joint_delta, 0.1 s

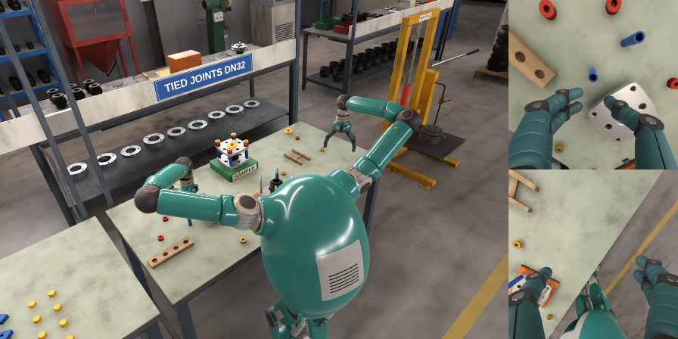R joints 29 124 -3 111 124 -86 155, 367 -412 222, 0 0 -100, -66 -75 1, 121, tips 0 -70 145, 12 68 146, -12 68 147. L joints 121 99 -105 120 -77 76 12, 405 350 106, 1 -1 -100, 87 -49 1, 30, tips 0 24 146, 12 -23 147, -12 -23 146. Torso joints 440. Base. Camera -786 547 1111, 76 -32 -57, -42 -90 -5

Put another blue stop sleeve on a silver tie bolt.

R497500502500500500500499t500500500i500499500m500500500 L489499496488495490486501t500500500i500500500m500499501 B500500500
